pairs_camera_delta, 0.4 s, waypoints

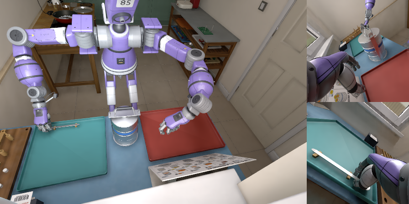R -622 153 945, -9 71 70, 24 70 -67, 9, tips 15 33 124, 24 57 125, 6 58 125, -10 41 67. L 82 141 802, -10 68 73, 96 -14 26, 54, tips 15 -12 124, 24 -81 125, 6 -81 126, -10 -40 66. Base. Camera 879, 10 -68 -73

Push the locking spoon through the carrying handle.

R: position x=+0 y=+0 z=+0 grip=-9 thumb thumb_x=+0 thumb_y=+7 thumb_z=-2 index index_x=-1 index_y=-5 index_z=-1 middle middle_x=+0 middle_y=-4 middle_z=-2 ring ring_x=+0 ring_y=+0 ring_z=-1 | L: position x=+0 y=+0 z=+0 grip=+1 thumb thumb_x=+0 thumb_y=+0 thumb_z=+0 index index_x=+0 index_y=+0 index_z=+0 middle middle_x=+0 middle_y=+0 middle_z=+0 ring ring_x=+0 ring_y=+0 ring_z=+0 | base forward=+0 left=+0 turn_left=+0.0
